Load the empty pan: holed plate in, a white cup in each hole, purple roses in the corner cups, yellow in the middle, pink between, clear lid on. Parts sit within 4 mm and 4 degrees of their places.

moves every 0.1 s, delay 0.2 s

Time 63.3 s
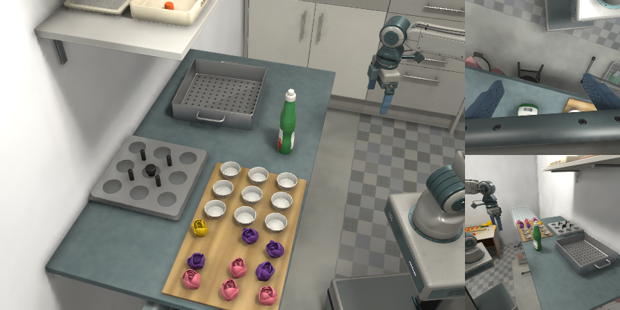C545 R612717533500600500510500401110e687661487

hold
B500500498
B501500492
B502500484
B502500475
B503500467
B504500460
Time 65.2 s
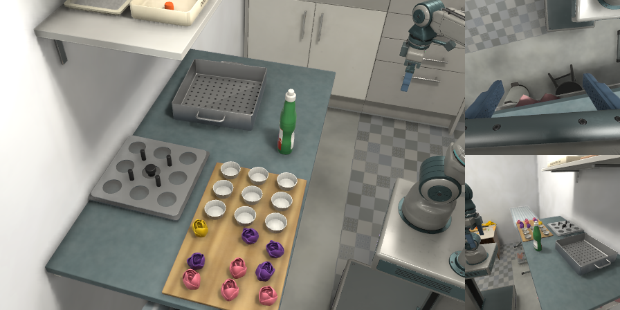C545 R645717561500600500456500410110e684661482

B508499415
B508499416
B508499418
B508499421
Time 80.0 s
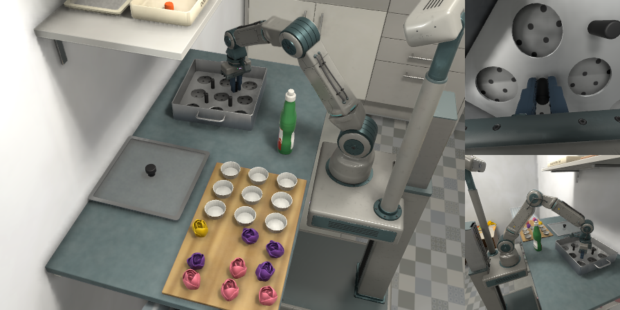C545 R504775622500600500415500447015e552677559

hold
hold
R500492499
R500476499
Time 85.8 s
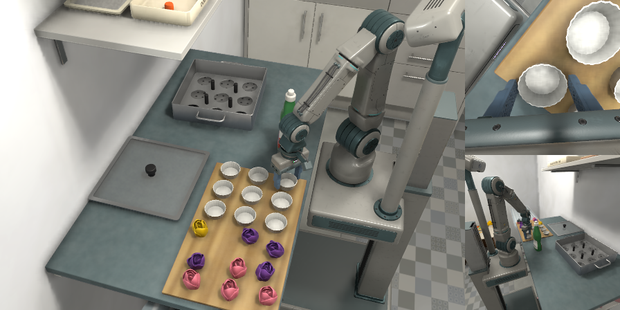C545 R546775501500600500415500447070e604657532

R500500500500500500496
hold
R500499500500500500496
hold
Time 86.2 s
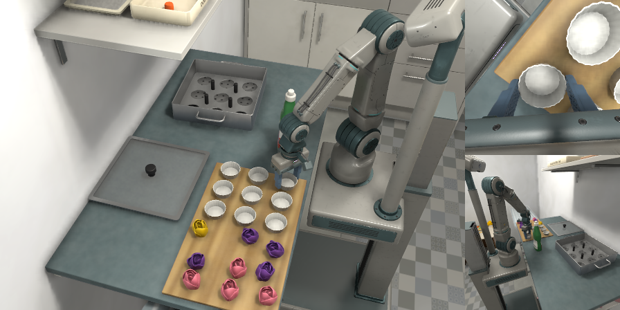C545 R546775501500600500416500446062e604657532

R500500500500500500496
hold
R500500500500500500497
hold
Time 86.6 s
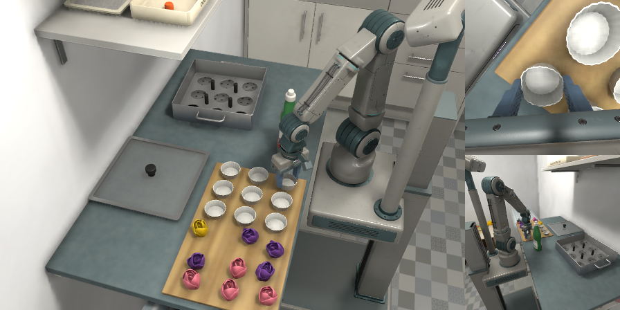C545 R546775500500600500416500446054e604657532

hold
hold
R500492501
R499478501
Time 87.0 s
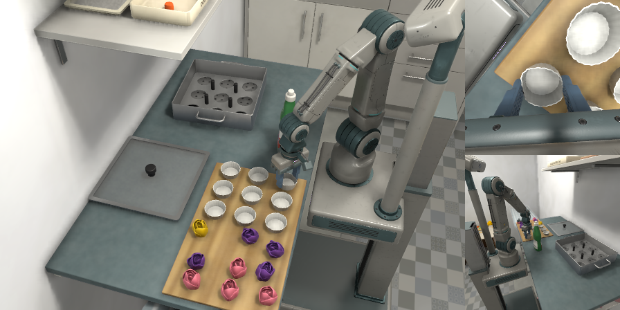C545 R546775500500600500416500446051e604657532

R492467507500500500503
R482463516
R471469525
R464478531500500500497
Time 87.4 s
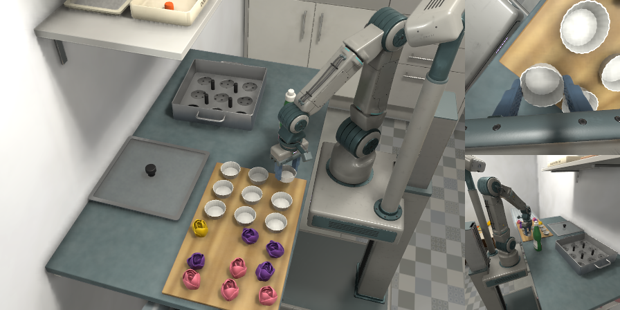C545 R544764502500600500416500446054e609657536

R459488534
R457495535500500500509
R457498536
R458499536
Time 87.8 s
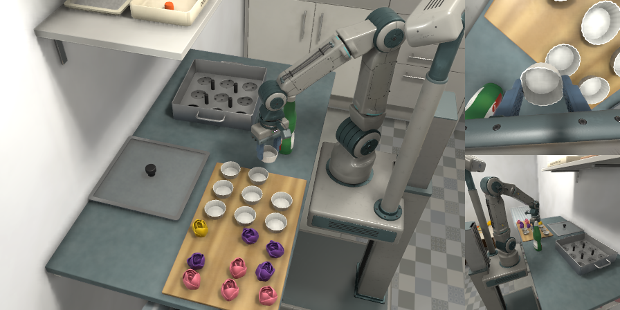C545 R528756515500600499416500446051e606657535

R459500537
R460500538
R463500541
R468500545
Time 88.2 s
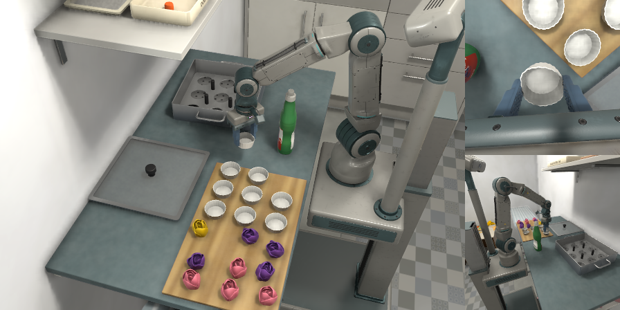C545 R510756531500600499416500446053e591658530

R474500548
R479499551
R485499553501500500500e475509506
R491500554
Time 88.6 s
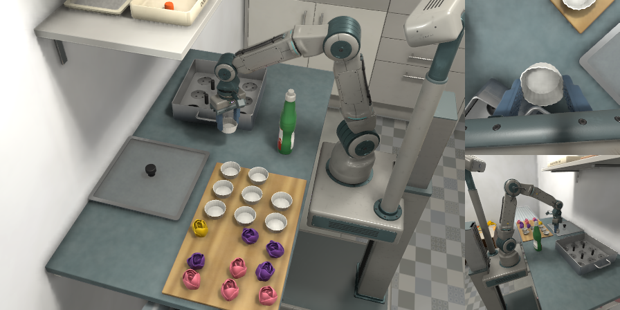C545 R497756550500600499416500446053e577661530

R497500554
R502500556
R507500555
R511500554
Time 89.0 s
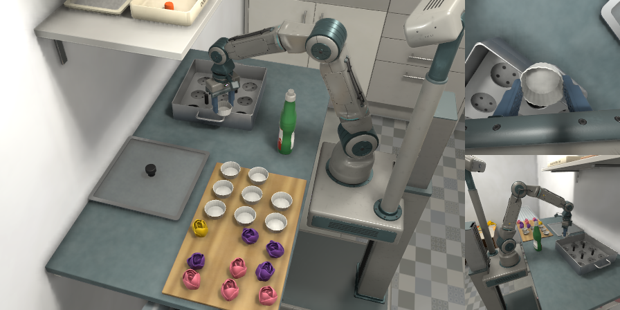C545 R493756573500600499416500446053e567665534

R516499553
R519500552
R522500550
R525500549
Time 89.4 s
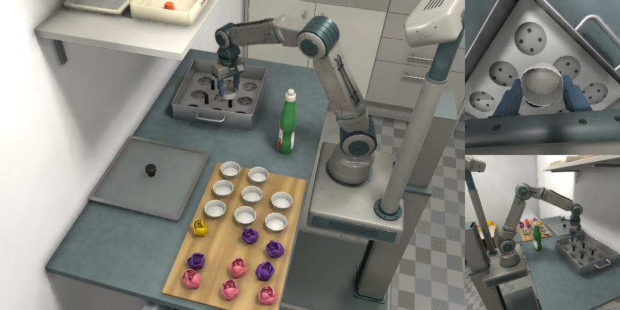C545 R499756597500600499416500446053e563667542

R528499548
R530500547
R528500543
R525500538
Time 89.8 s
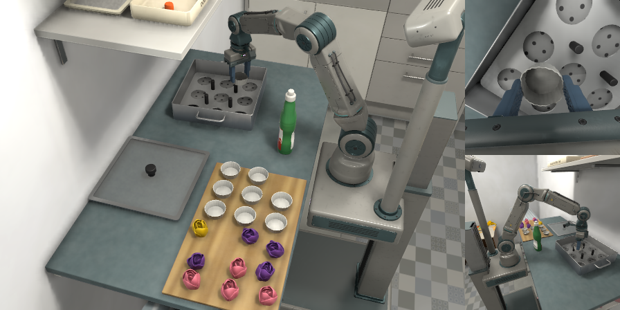C545 R509756618500600499416499446053e562669551

R518500527
R509500512
hold
hold
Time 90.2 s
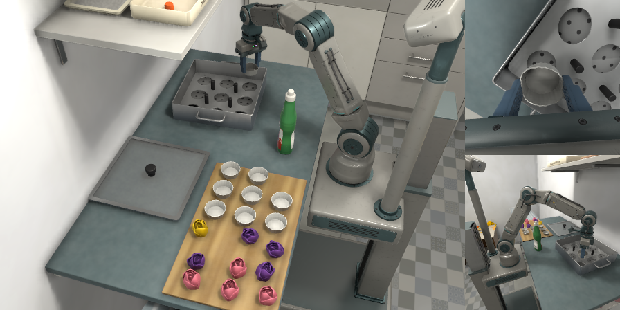C545 R519756632500600499416499446053e562671559

hold
R499514501
R499528501
R499537501
